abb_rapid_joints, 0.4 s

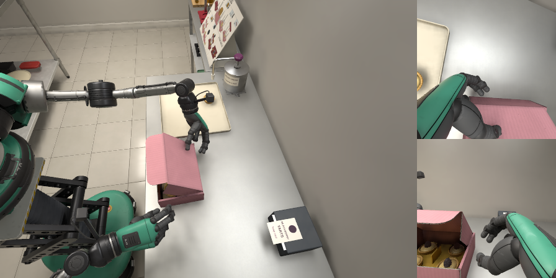R joints 30 76 -37 134 3 -32 109, 515 -156 110, 49 59 -64, 86 -20 47, 28, tips 15 26 124, 24 69 125, 6 68 125, -9 40 66, -21 39 60. L joints 75 18 -39 55 70 -89 69, 641 64 80, -33 -78 -53, -65 -22 73, 68, tips 15 -5 124, 24 -88 125, 7 -88 125, -10 -40 66, -21 -39 59. Torso joints 229. Base. Camera 602 -353 740, 12 56 -82, 99 -16 3
T_ROB_R: MoveAbsJ [30.2,76.0,-37.4,134.2,3.4,-32.4,109.4], vmax, fine, tool0;
T_ROB_R: g_MoveTo 27.9;
T_ROB_R: Set_thumb [15.0,25.6,123.7];
T_ROB_R: Set_index [23.9,69.4,124.8];
T_ROB_R: Set_middle [6.3,67.6,124.9];
T_ROB_R: Set_ring [-9.5,40.3,66.0];
T_ROB_R: Set_little [-20.8,38.9,59.8];
T_ROB_L: MoveAbsJ [74.6,17.6,-39.4,55.2,70.1,-89.2,69.4], vmax, fine, tool0;
T_ROB_L: g_MoveTo 67.6;
T_ROB_L: Set_thumb [15.2,-5.3,124.3];
T_ROB_L: Set_index [23.8,-88.1,125.4];
T_ROB_L: Set_middle [6.6,-87.8,125.5];
T_ROB_L: Set_ring [-9.8,-39.9,65.9];
T_ROB_L: Set_little [-21.1,-38.9,59.5];
Set_torso [229.0];
Set_base [0.0,0.0,0.0];

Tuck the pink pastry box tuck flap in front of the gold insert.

T_ROB_R: MoveAbsJ [49.1,78.3,-45.6,132.9,32.7,-30.8,73.8], vmax, fine, tool0;
T_ROB_R: g_MoveTo 19.8;
T_ROB_R: Set_thumb [15.1,30.0,123.2];
T_ROB_R: Set_index [22.8,67.9,124.8];
T_ROB_R: Set_middle [6.3,65.1,124.4];
T_ROB_R: Set_ring [-10.1,40.3,64.5];
T_ROB_R: Set_little [-21.3,38.9,59.3];
T_ROB_L: g_MoveTo 67.2;
T_ROB_L: Set_thumb [14.9,-5.4,124.3];
T_ROB_L: Set_index [23.8,-88.3,125.4];
T_ROB_L: Set_middle [6.5,-87.2,125.5];
T_ROB_L: Set_ring [-9.8,-40.0,65.7];
T_ROB_L: Set_little [-20.8,-38.8,59.5];
Set_base [-0.2,-0.1,0.0];
